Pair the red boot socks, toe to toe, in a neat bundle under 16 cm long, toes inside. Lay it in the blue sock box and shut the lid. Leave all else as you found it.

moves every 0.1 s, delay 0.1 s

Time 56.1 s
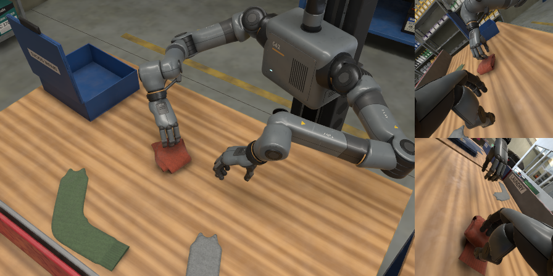C546 R472740488500600500536500407040t517519624i526575625m506576624r485577621e481719592 L523726439500600500589500454050t517486623i527420625m506420624r484420621e630700428

R500517500
R500517500
R500514500
R500509500
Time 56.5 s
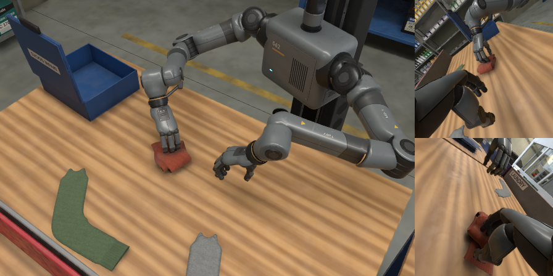C546 R473747488500600500534500406042t517518624i526576625m506576624r485577621e483722593 L523726439500600500589500454050t517486623i527420625m506420624r484420621e630700428

hold
hold
Rt500503500i500498500m500498500r500497500
Rt500505500i500495500m500495500r500495500
Rr500495500
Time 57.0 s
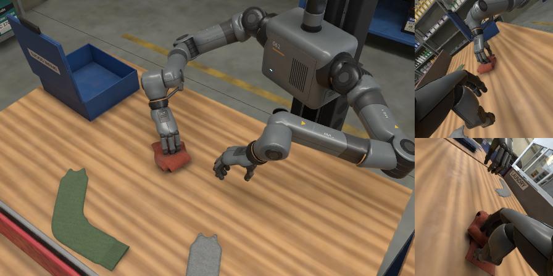C546 R473748488500600500534499406040t517519624i526575625m506575624r485575621e483722593 L523726439500600500589500454050t517486623i527420625m506420624r484420621e630700428

Rt500504500i500495500m500496500r500495500
Rt500504500i500495500m500496500r500495500
Rt500504500i500495500m500496500r500495500
Rt500504500i500495500m500496500r500495500
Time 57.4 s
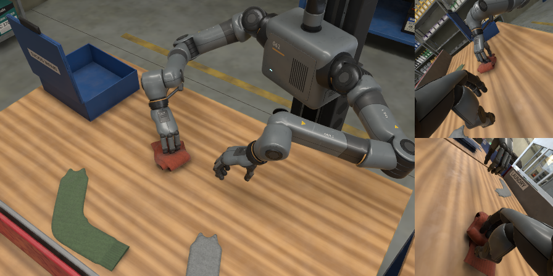C546 R473748487500600500534499406029t517524624i526570625m506569624r485568621e483722593 L523726439500600500589500454050t517486623i527420625m506420624r484420621e630700428

Rt500504500i500495500m500496500r500495500
Rt500504500i500495500m500496500r500495500
Rt500504500i500495500m500496501r500494500
Rt500504500i499494500m500496501r500494500
